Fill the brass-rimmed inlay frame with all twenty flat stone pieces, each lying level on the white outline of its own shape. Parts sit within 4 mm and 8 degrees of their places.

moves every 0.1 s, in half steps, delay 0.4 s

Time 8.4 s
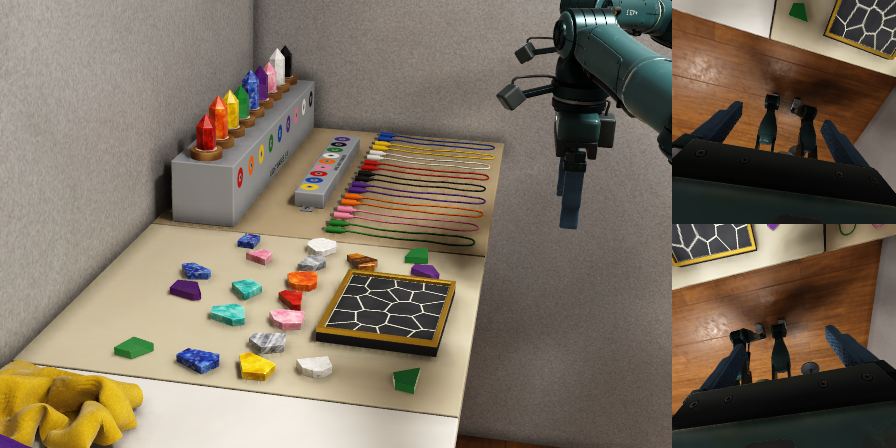C521 R597618649499600500516500599110e648576704 L578614564499600499516501599110e593567492

hold
B503500499
B511500498
B522500496
B534500495
B544501493
B551501491
B557500490
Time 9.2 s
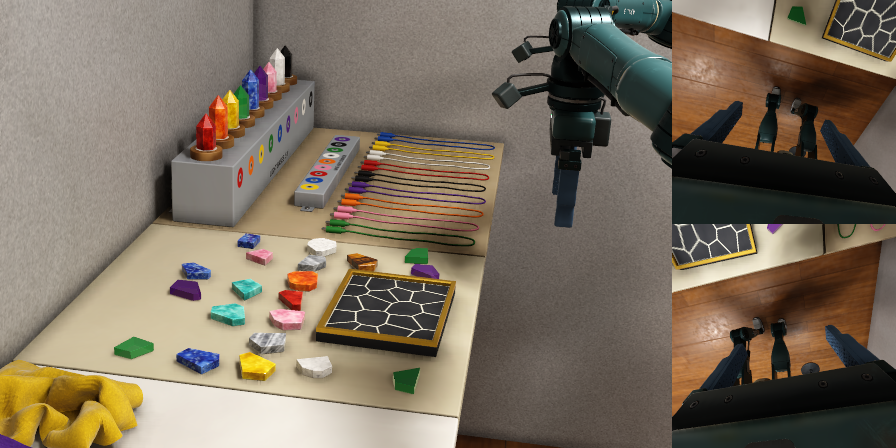C521 R595618650499600500516500599110e647576704 L575614565499600499517501599110e591567493

B562500489
B565500489
B565500489
B563501489
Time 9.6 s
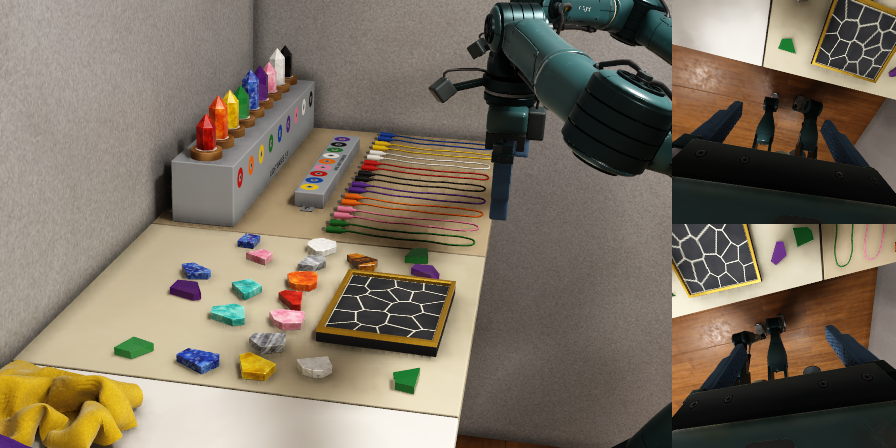C521 R577618655499600500519500598110e632576708 L555614571499600499519501598110e572567497

B560501489
B556500490
B550500492
B541500493
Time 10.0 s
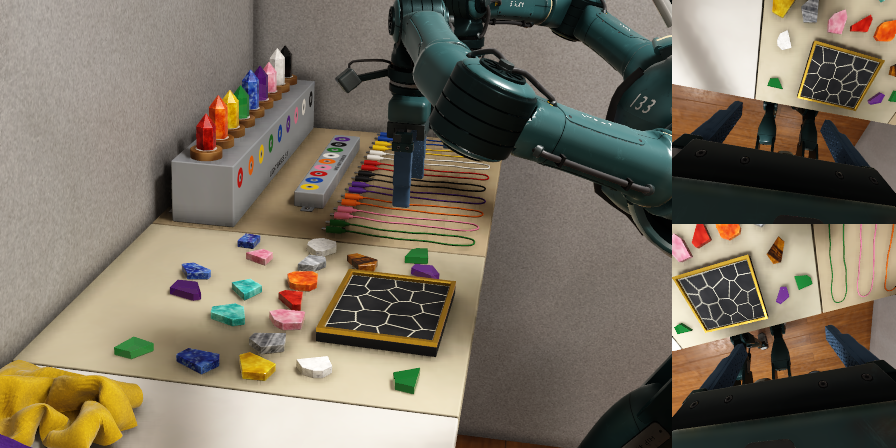C521 R551618664499600500522500598110e608576714 L526614580500600499522501597110e541567506

B531500495
B520500497
B509500498
hold
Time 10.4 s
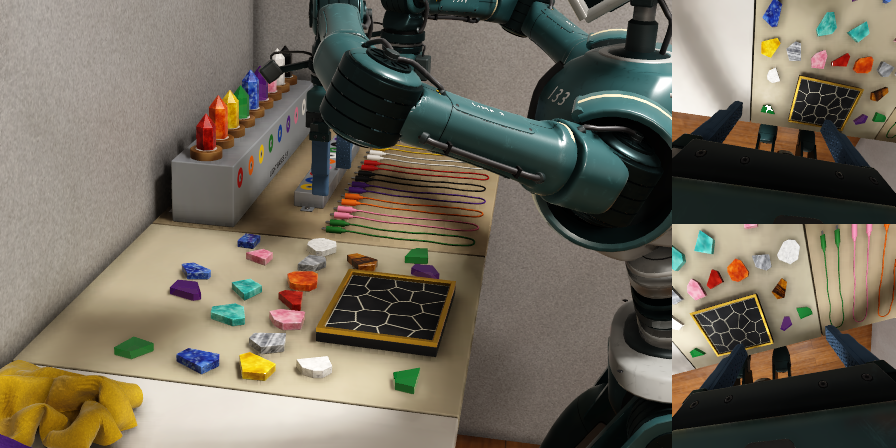C521 R530618672500600500525500597110e588576720 L503614589500600499525501597110e514567514

hold
hold
hold
hold
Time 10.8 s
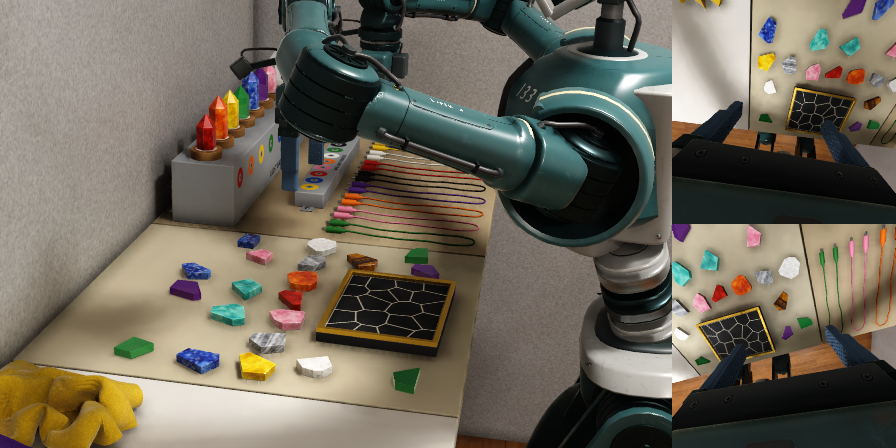C521 R523618674500600500526500597110e580576723 L495614592500600499526501597110e504567518

hold
R493506495500504500461 L490506500500500500460
R482518487500508500500 L476512500500502500460
R471534479500514500500 L460524497500504500460
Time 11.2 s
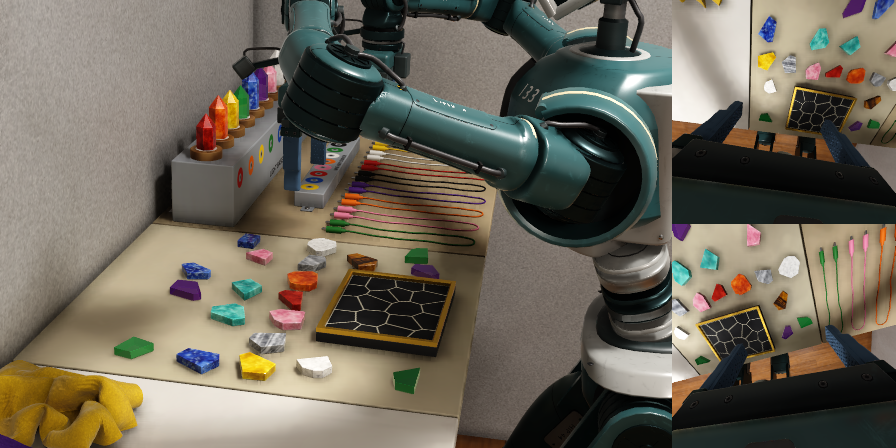C521 R524618674499600500526500597110e580576723 L496614591499600499526501597110e504567518

R464548475500520500500 L448536497500504500460
R456566470500524500500 L436550497500504500467
R453580466500526500500 L429558498500506500500
R452588463500526502500e444522474 L427564498500506500500
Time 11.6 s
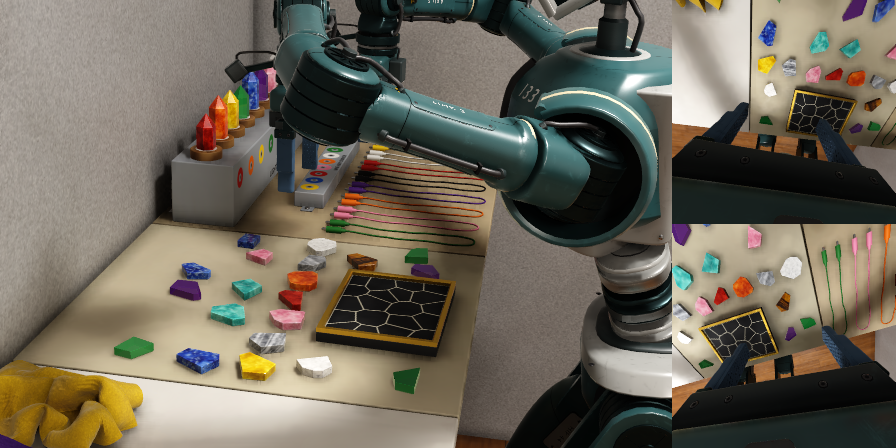C521 R521621672499600500530500595097e578576722 L492616591499600499527501596091e503568518

R451592465500526502500 L429568498500506500500
R451598465500526500500 L427572498500506502500
R451600465500526500500 L425574497502506502500
R457592468500522502500 L427576498502506502500e489534527
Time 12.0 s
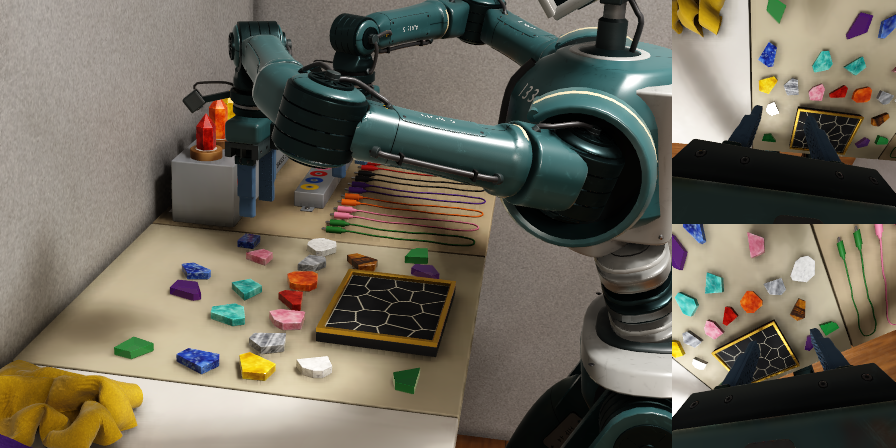C521 R511636665500600500547500588071e567580718 L478627591500600499531501595055e501575520

R462580473500520502500 L429580498500506502500
R473560481500516502500 L429580498500506502500
R482542487500510502500 L429582498502506500500
R491520494 L436576497502506500500
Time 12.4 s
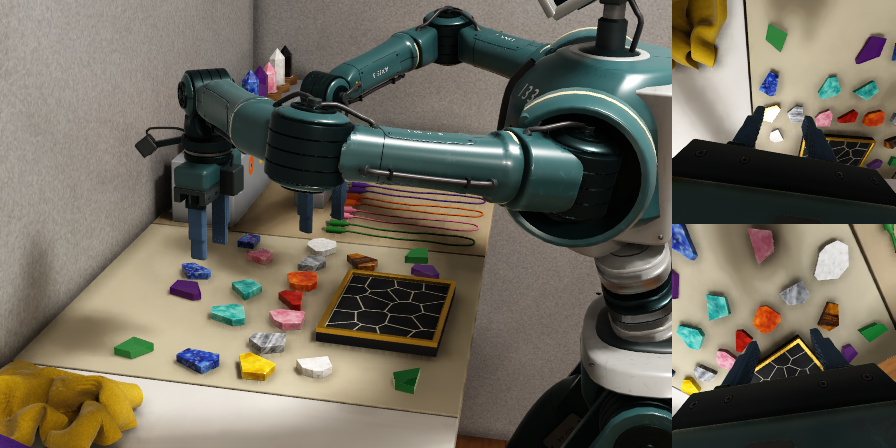C521 R501658657500600500564500577071e554588711 L462644590500600499535501594053e498583524

L445564499500504502500
L459548501500502502500
L473532501500502502500
L486516500
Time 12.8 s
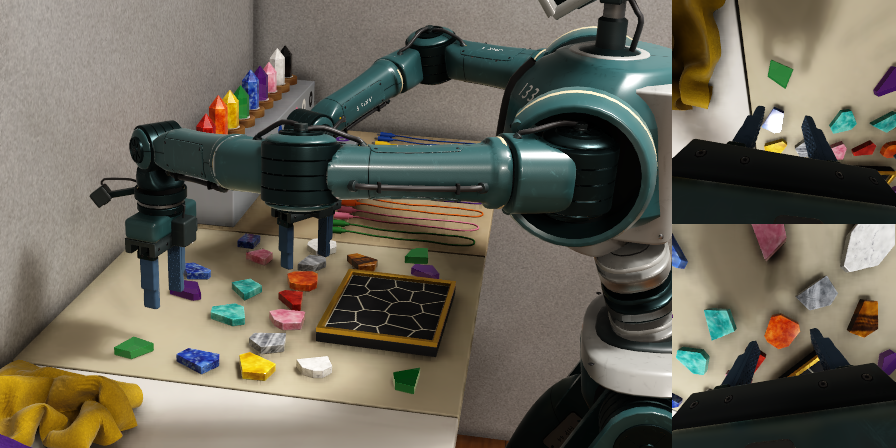C521 R495670653499600500571501570071e547595705 L447662589501600499540500592053e496593533

hold
hold
hold
R498516500498500498500
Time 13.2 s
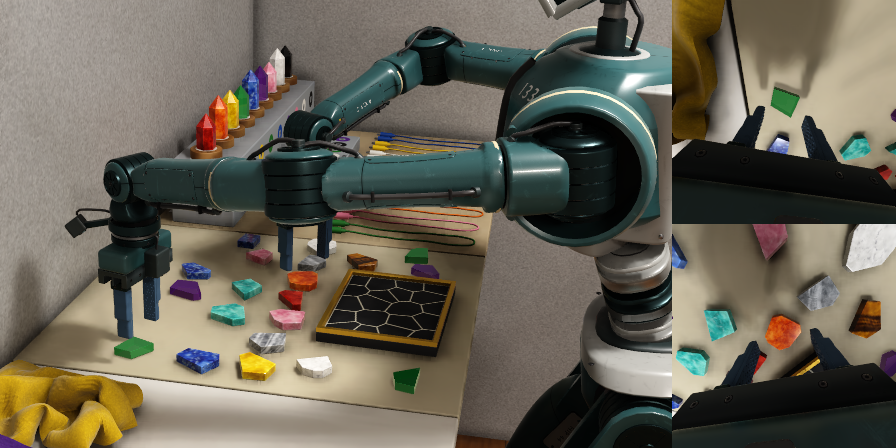C521 R495670653499600500571501570071e547595705 L439671588500600499542501591053e496600543

R496530497
R498532498
R500526500
R500516500
R500510500
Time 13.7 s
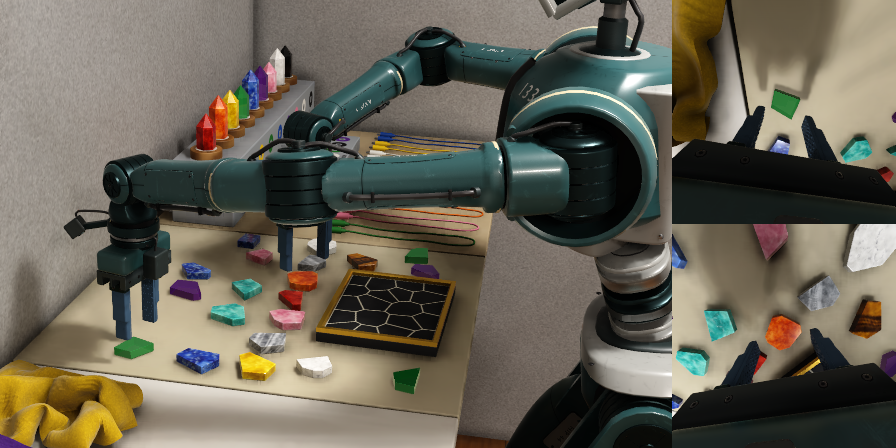C521 R495671653500600499571501570071e547596704 L439671588500600499542501591053e496601543

hold
hold
R500500500500500500481
hold
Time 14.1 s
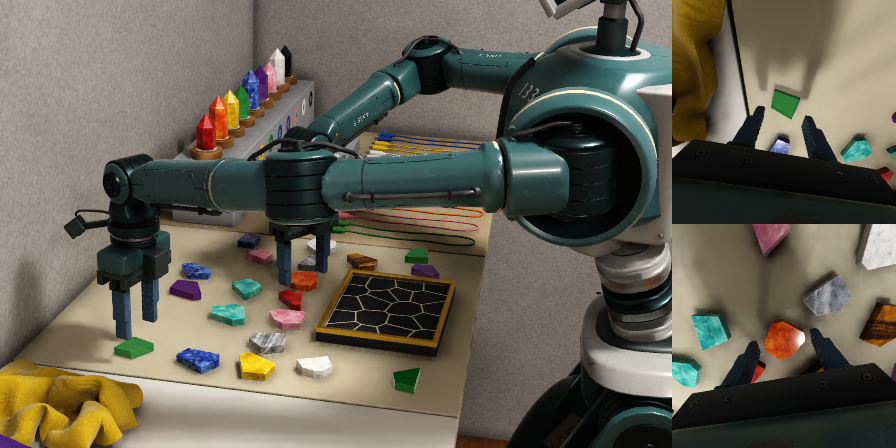C521 R495677653500600499571501570071e546599703 L439671588500600499542501591053e496601543

hold
hold
hold
hold
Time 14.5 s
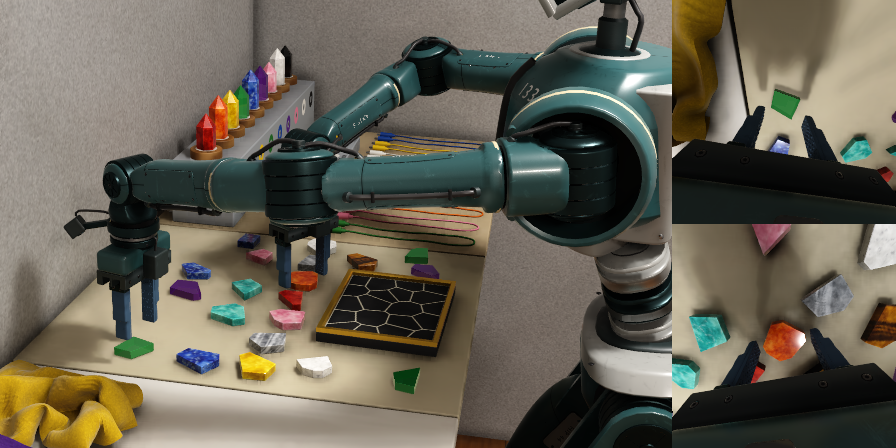C521 R495677653500600499571501570071e546599703 L438671588500600499542501591053e496601543

R500498500500500500493
R500484500500500500504
R502466498
R508458487500502500500e500470502
R517456472500504500500e494470497
R530458454500506500500
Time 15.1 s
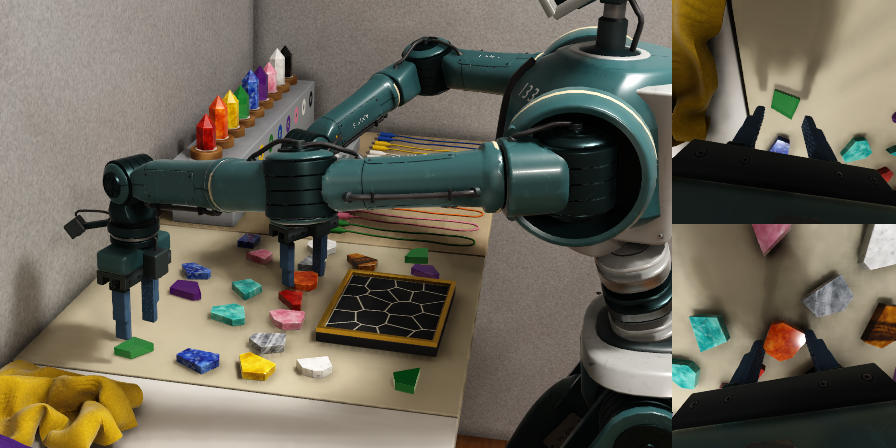C521 R495677653500600499571501570057e546599703 L438671588500600499542501591053e496601543

R541466438500508500500
R549482427500510500500
R552494420500512500500
R555498416498512500500
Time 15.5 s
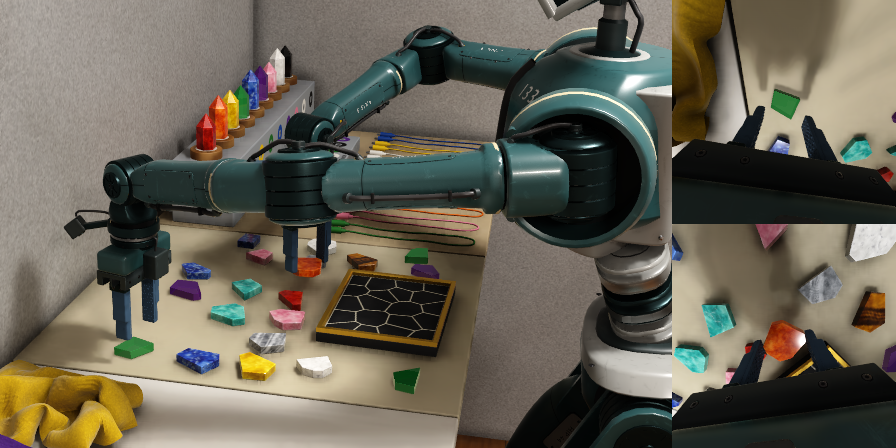C521 R497669650500600499572501569057e546594704 L439671588500600499542501591053e496601543

R557500417498512498500
R549500425500510498500
R542502436500508500500
R533510453498508500500
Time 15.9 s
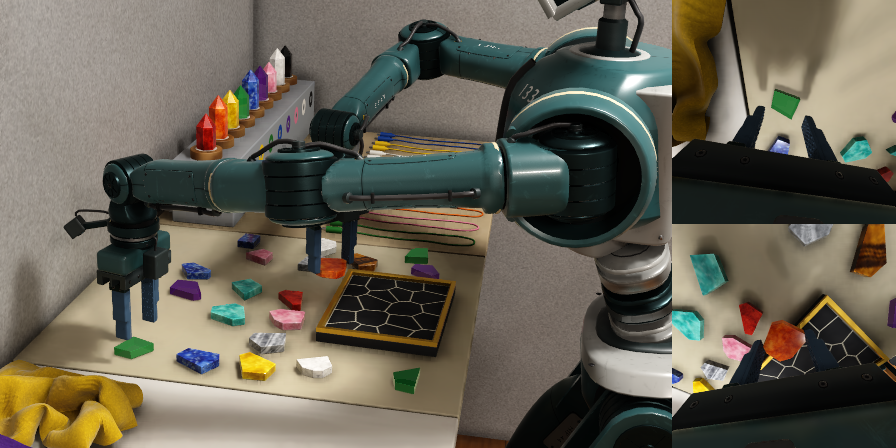C521 R507664635499600499577501564057e542592699 L438671588500600499542501591053e496601543

R522514469
R511510486500502500500
hold
hold
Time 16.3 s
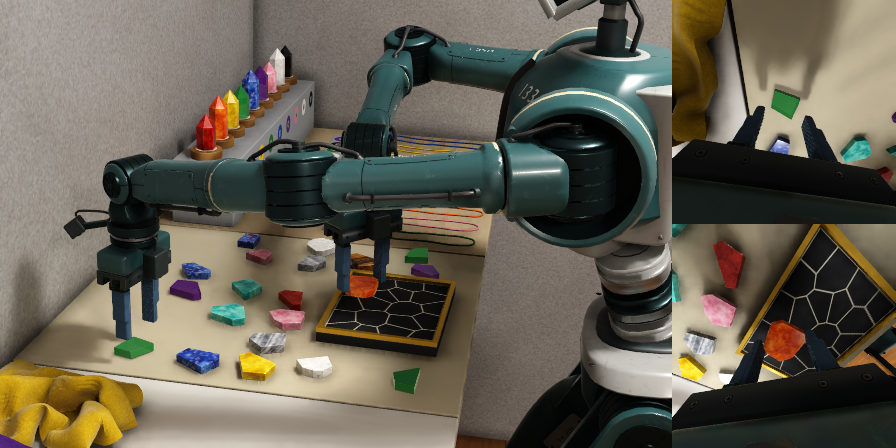C521 R519665618500600500582500558057e536593690 L438671588500600499542501591053e496601543

hold
R502508502 L500514500500502500500
R502518502500498500500 L498530500
R500524502 L500532500
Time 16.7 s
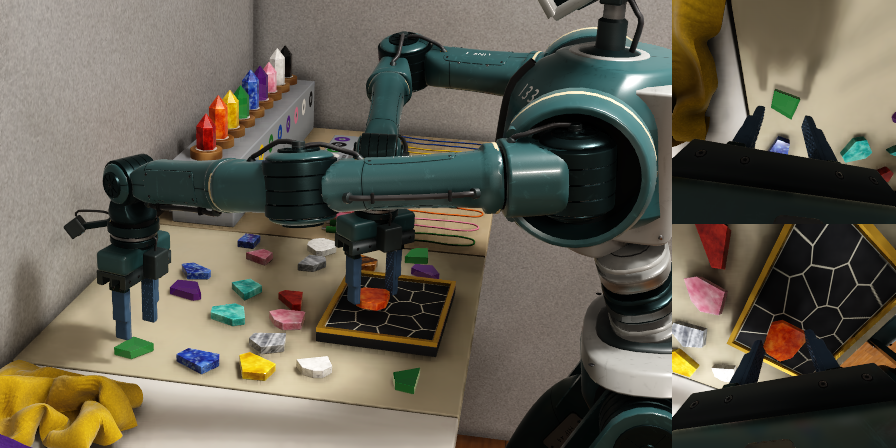C521 R522667614500600499583500555057e534595687 L439671588500600499542501591053e496601543

R500524500 L500524500
R500518500e497500493 L500516498
R500512500500500500510e498498498 L500510500500500500481
R500504500500500500506 L500504500
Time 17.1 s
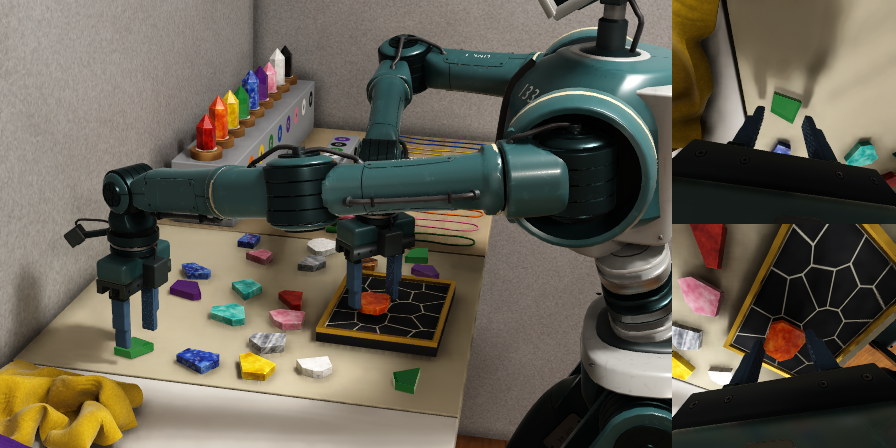C521 R522669614500600499583500556057e534596687 L438675588500600499543501590053e496603544

hold
hold
hold
hold
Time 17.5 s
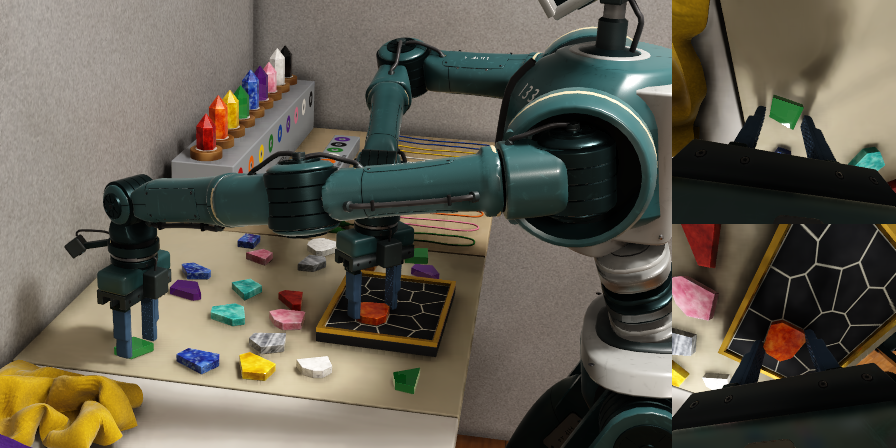C521 R522673614500600499583500556057e534597686 L438679588500600499543501590046e497605545

R500498500 L500496500500500500494
R498488500 L500484500
R498476502500502500487 L500468500
R494472513500510500500 L500458502
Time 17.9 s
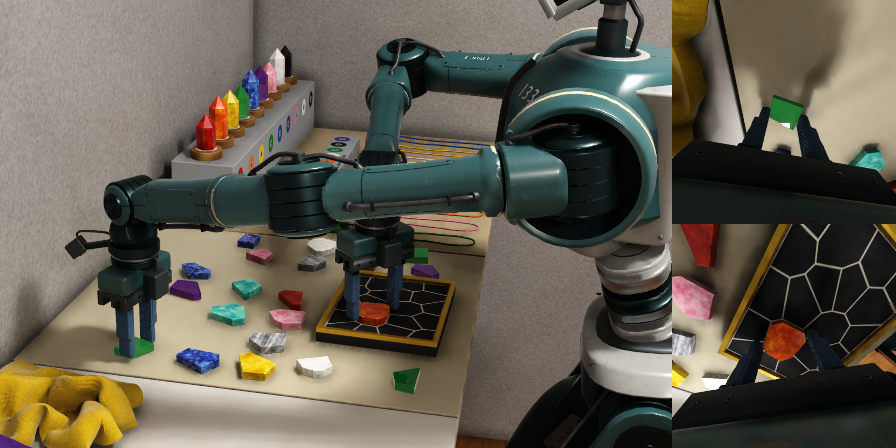C521 R522673614500600499583500556063e534597686 L438679588500600499543501590039e497605545

R487472528500520500500 L502460502
R479474549500532500500 L517474509500506500500
R473476564500544500500 L536490516500512500500
R467484575500554500500 L556484526500518500500
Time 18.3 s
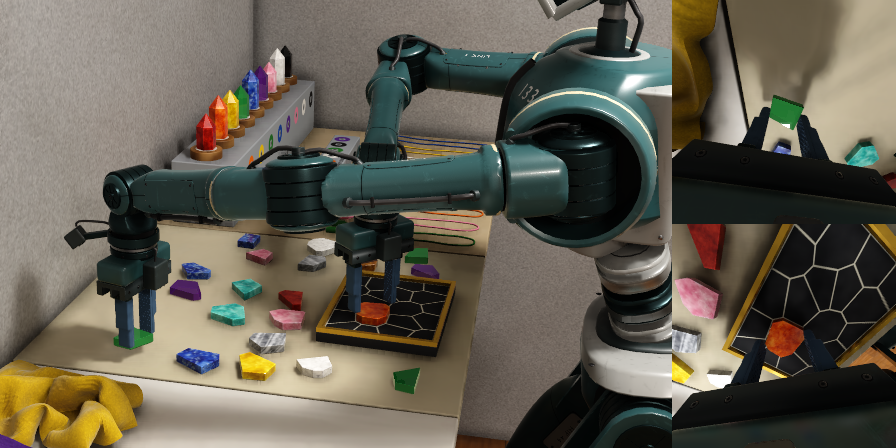C521 R522670615500600499584500555050e534596686 L438674588500600499543501590039e496603544

R463494583500560500500 L577472536500524500500
R461500585500562500500 L594478545500530498500e499472480
R459502582500560500500 L605490549498534498500
R458502580502560500500 L607498549498534498500
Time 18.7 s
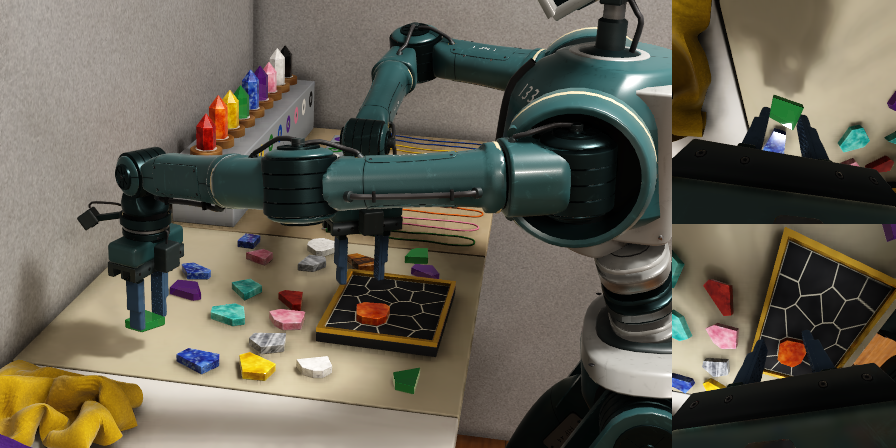C521 R516664627500600499596501530050e539592695 L444669591499600499548501588039e496599540

R458500578502562500500 L609502549500534498500
R458500576500562500500 L609500549500536498500
R457502574500560500500 L609500549500536500500
R455500571500560500500 L607500549500534500500
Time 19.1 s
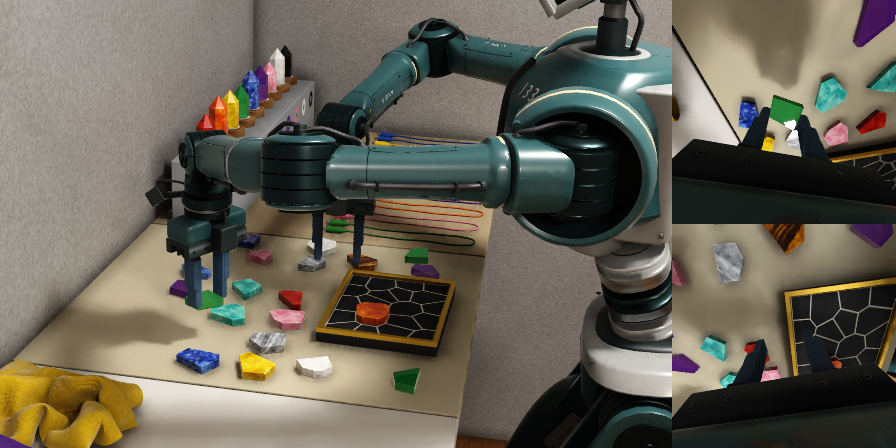C521 R507664645500600498599500483050e548592705 L465665601499600498567502574039e496594536

R455500569500562500500e504498503 L609500549500534498500
R456500565502562500500e500498500 L607500549500534498500
R454500565502560500500e493502495 L609500549500536500500
R455500563500560500500e489504492 L607500549500534500500
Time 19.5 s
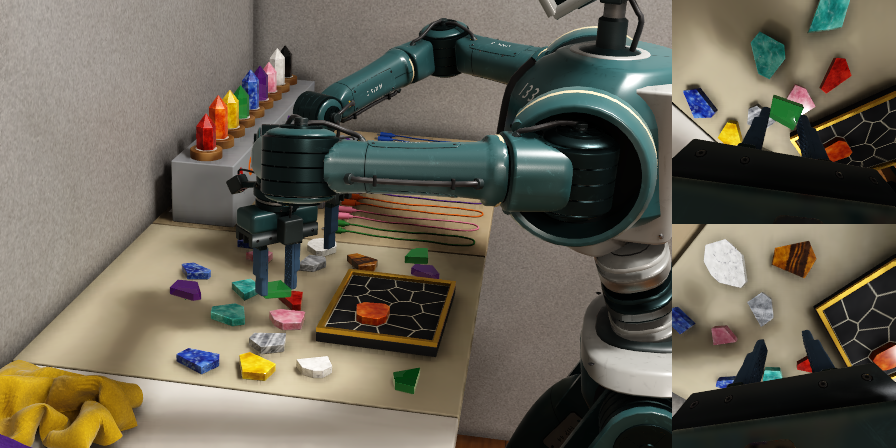C521 R497664661499600499580500440050e553593710 L489665612499600499585502553039e496593539

R455502561500560500500e488502490 L607500549500534498500
R454508557502562500500 L609500549500534498500
R454514555502560500500 L605500549500534500500
R457518549502554502500 L596504545500532500500
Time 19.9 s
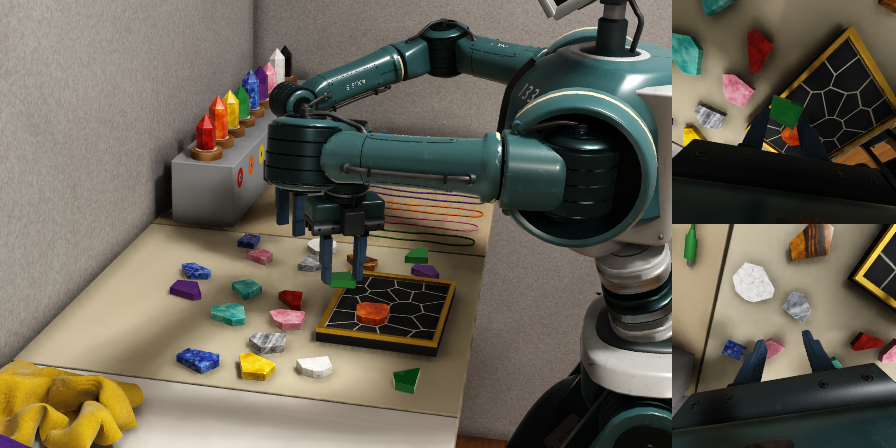C521 R487664676500600499543499410050e553593710 L513665623499600499596502529039e496593551

R463520540502546502500 L583508539500526498500
R471518527500534500500 L560514527500518498500
R481518517500522500500 L538516517502512500500
R490510508 L519510509502506500500
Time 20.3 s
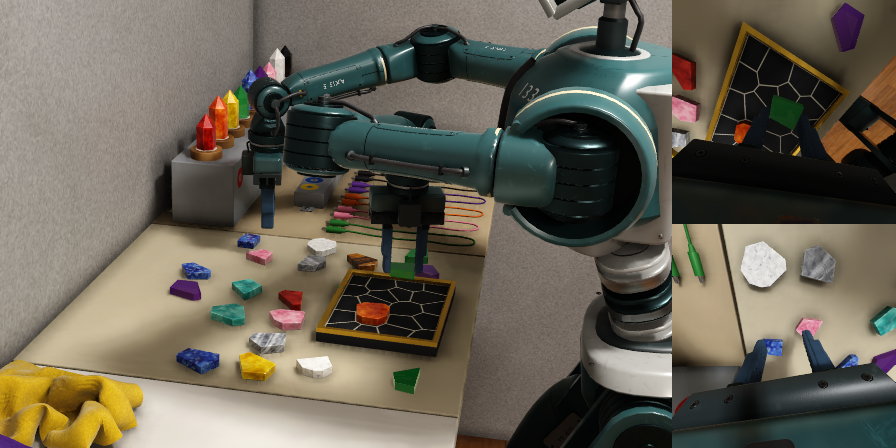C521 R477666688500600499498499400050e549595707 L536665634499600499600502503039e501594569

R497502504502502502500 L506502503500502500500
hold
R500500500500500500500
hold
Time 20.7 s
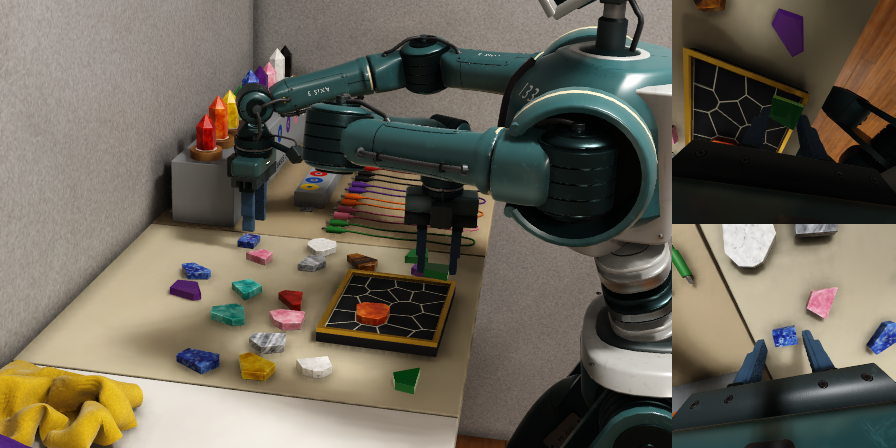C521 R471670694499600499475499403050e545598702 L547668640499600499600501490039e506597580

L500500500
R500502498 L500502500
R500514498 L498508500
R498528498 L498516500
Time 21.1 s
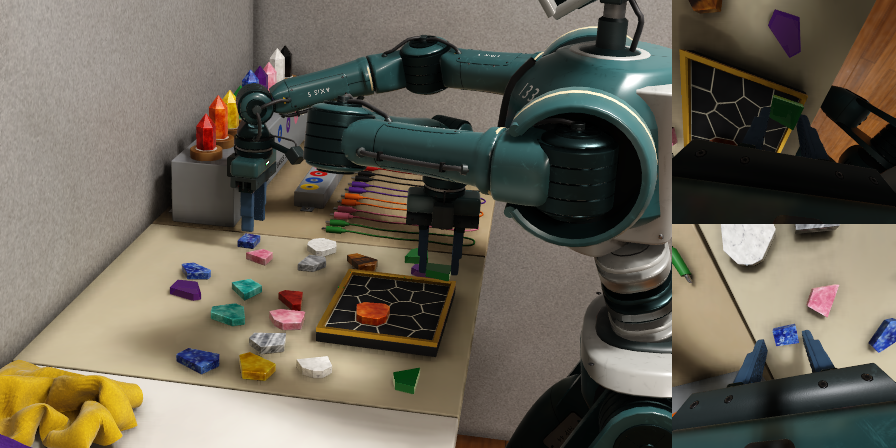C521 R471670694499600499474499403050e545599702 L548668640499600499599501490039e507597581

R498530500 L498522502
R500524500 L500524502
R502518500 L500520500
R500510500502500500481 L500512500500502500510
R500504500 L500504500500502500506
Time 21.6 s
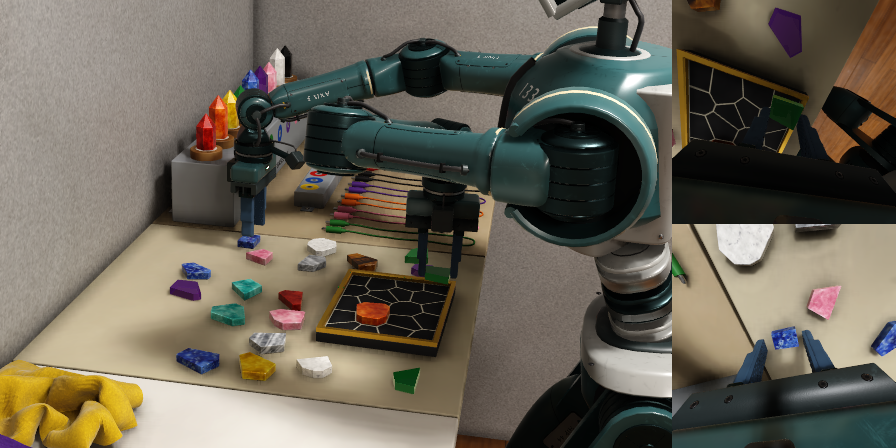C521 R471673694499600499474499403050e544600701 L547670640499600499599501490039e507598581

hold
hold
hold
R500500502500500500493
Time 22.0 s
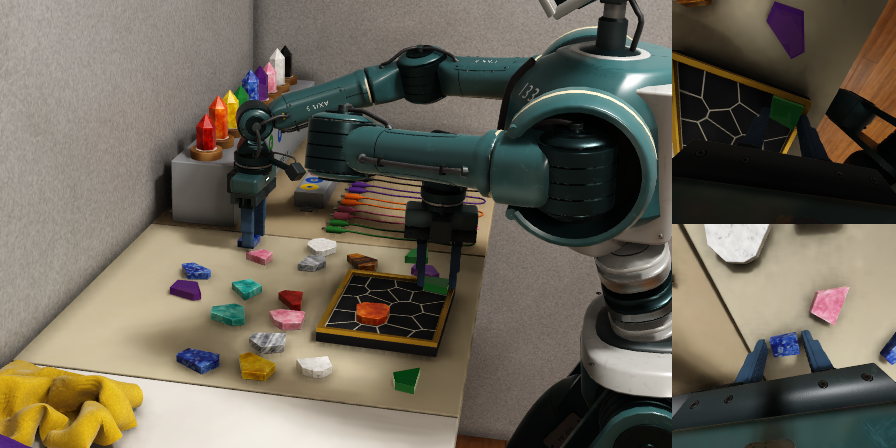C521 R471677694499600499474499403044e544602700 L547674640499600499599501489039e507600581

R500498502500500500504 L500498500
R500484500 L500488500
R500468498500498500500 L498476498500498500523
R505458495500490500500 L489472492500488500500
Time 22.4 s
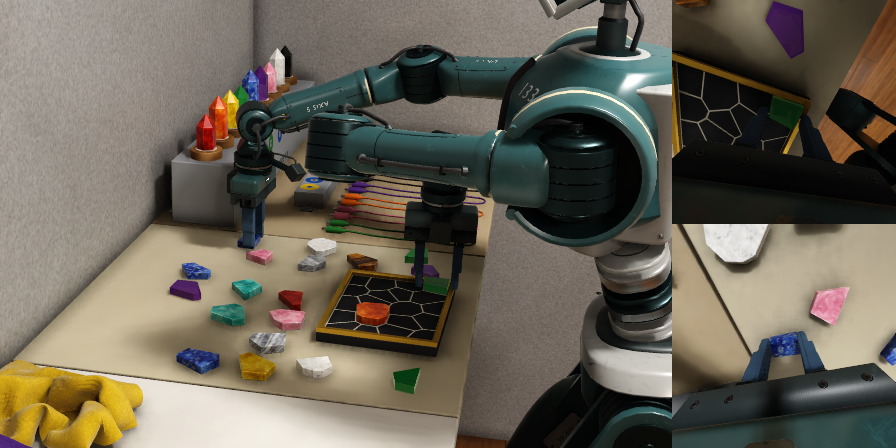C521 R471677694499600500474499403037e544602700 L547674640499600499599501489045e507600581

R510456490498480500500 L474474483500478500500
R515458484498466500500 L456474472500464500500
R520464477500454498500 L444474462500452500500
R525478472500446498500 L433484454500444500500
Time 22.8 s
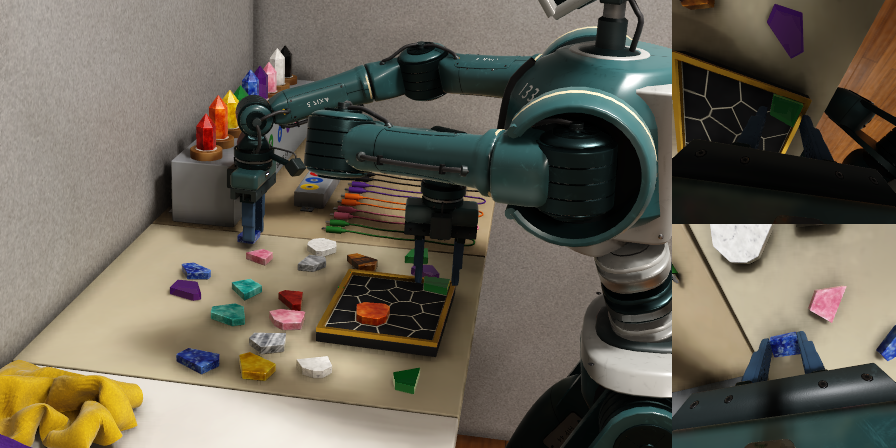C521 R471674694499600500475500403037e544600701 L547672640499600499599501490051e507598581

R530492469500442500500 L425494451500438500500
R530498469498438500500 L422500448500434500500
R530500469498438500500 L420502448498434500500
R530500469500438498500 L422500448498434500500
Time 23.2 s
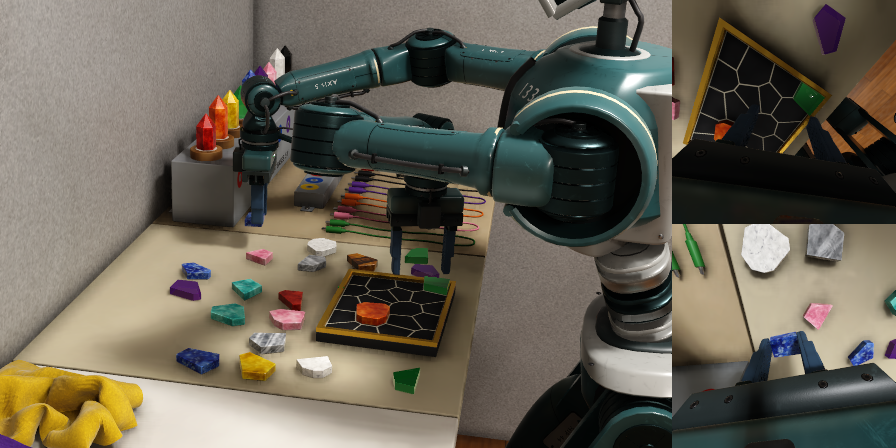C521 R474665690499600499500499400037e547595705 L539666634499600499599501516068e502595572

R530500469500438498500 L421500450500434500500
R530500469500438500500 L419500450500434500500
R530500469498438500500e510492510 L420500448500434500500
R530500469498438500500 L422500448500434500500
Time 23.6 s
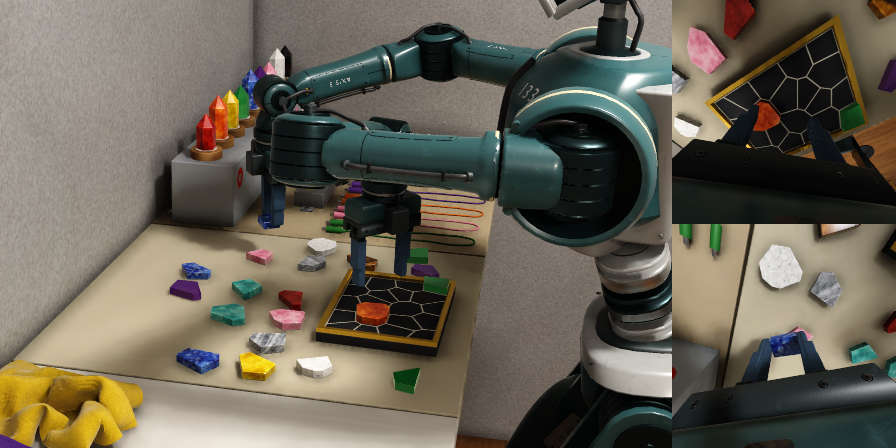C521 R481664684499600499545500411037e551594709 L522665623499600499579501561068e497594555

R530500469500438500500 L422502448500434502500
R530500469500438500500 L422502448500434502500
R530498469500438500500 L422500448500434500500
R530500469500438500500 L421498450500434500500
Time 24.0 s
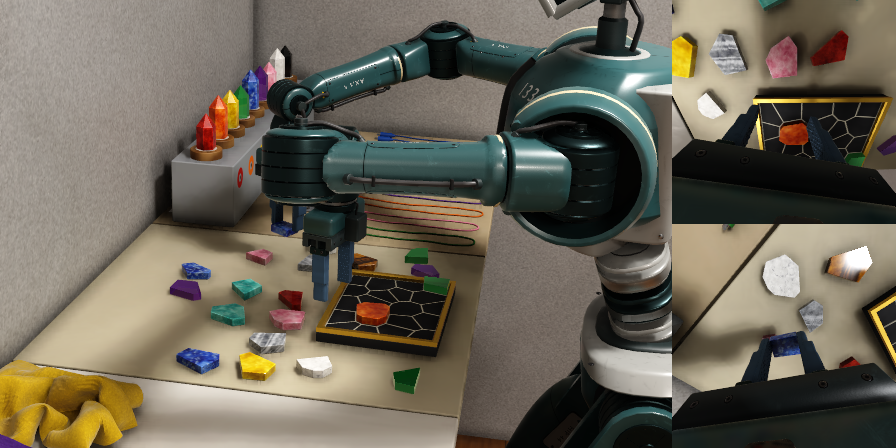C521 R488664677499600499581500442037e554593711 L504665611500600499539501592068e496594539

R530500469498438498500 L421500450498436500500e505496468
R530500469498438498500 L422508448500436500500e504498474
R529498471500438500500 L421514450500436500500
R530500469500438500500e500494500 L429518453500440502500
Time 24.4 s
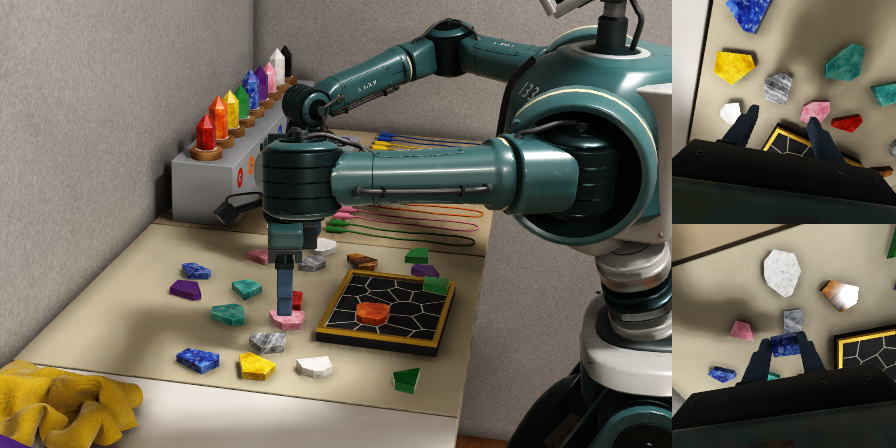C521 R495664670499600499599501486037e556593712 L487665599500600500489500599068e497594527

R530500469500438500500e500492500 L442520461500450502500
R530500469500438500500e496496497 L456520470500464500500
R532500469500438500500e495498495 L471516481500476500500
R530500469498438500500 L485510491500488502500
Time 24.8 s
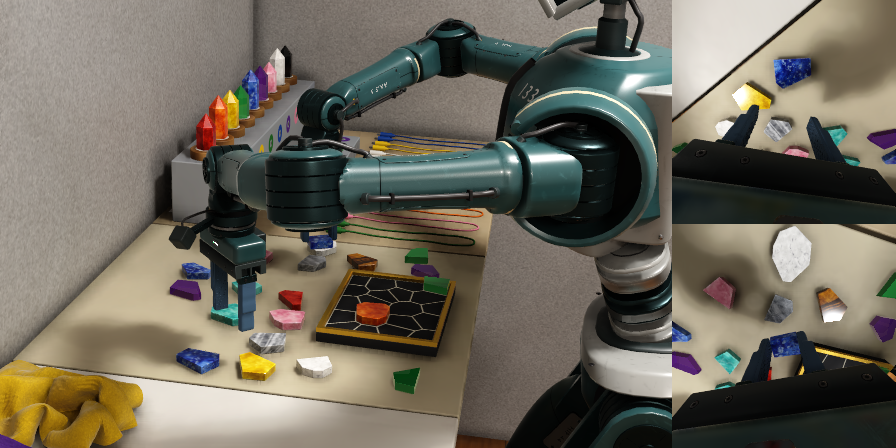C521 R501664663500600499594500533037e556593713 L470667587501600499442501582068e498594521

R530502469498438498500
R527502472500446500500
R524508476500454500500
R518514481500464500500 L502498500500500500500
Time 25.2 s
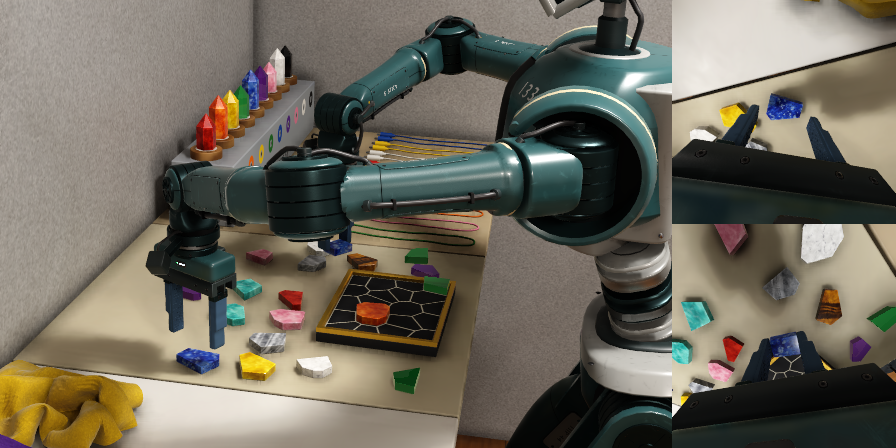C521 R508664656500600500568500573037e556592712 L460671581501600500421501561068e498596520

R510514488500476500500
R505508495 L500500500
R502504498500498500500
hold
